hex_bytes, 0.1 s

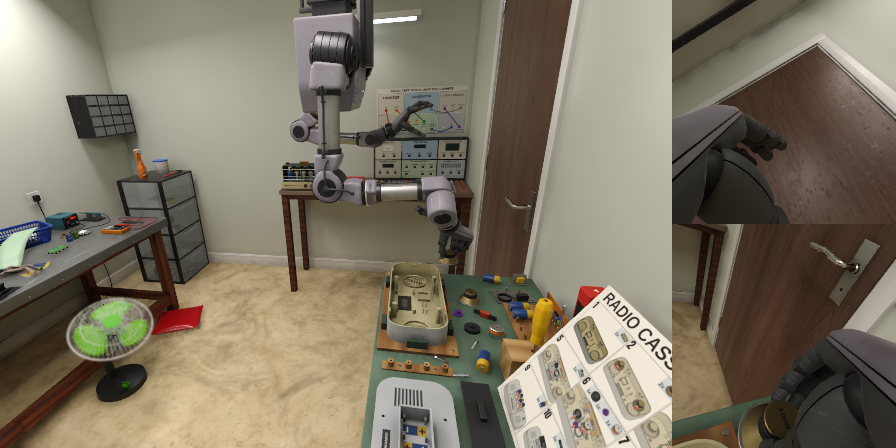R 336 472 960, -7 98 20, 84 -5 54, 31, tips 15 22 124, 22 68 126, 5 69 125, -12 43 56, -28 40 51. L 357 103 1407, 93 16 -33, -18 98 -1, 96, tips 15 12 123, 26 -105 124, 5 -106 125, -16 -106 122, -40 -102 103. Base. Camera 590, -1 35 94, 100 4 0

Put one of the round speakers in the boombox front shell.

89870081B800800800D3D800800800800800800800800800800800800800800800800800800800800800000800800800800800800800800800800800800800800800800800800
